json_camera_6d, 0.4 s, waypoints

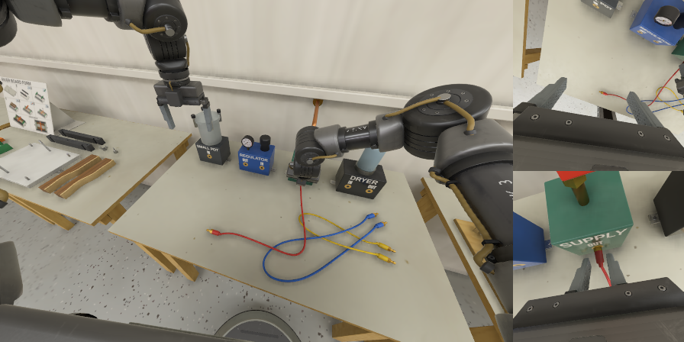R 184 28 707, 18 22 96, 95 21 -22, 30. L -201 -138 520, 0 72 69, 99 8 -8, 110. Base. Camera 1432, 0 -72 -70
{"right": {"position": [0.184, 0.028, 0.707], "rotation": [0.254, -0.952, 0.171, 0.951, 0.214, -0.223], "gripper": 0.030}, "left": {"position": [-0.201, -0.138, 0.520], "rotation": [0.112, -0.691, 0.715, 0.994, 0.078, -0.081], "gripper": 0.110}, "base": [0.000, 0.000, 0.000]}

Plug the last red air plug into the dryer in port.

{"right": {"position": [0.132, 0.041, 0.640], "rotation": [0.036, -0.980, 0.198, 0.999, 0.030, -0.031], "gripper": 0.030}, "left": {"position": [-0.201, -0.138, 0.520], "rotation": [0.112, -0.691, 0.714, 0.994, 0.078, -0.081], "gripper": 0.110}, "base": [0.000, 0.000, 0.000]}
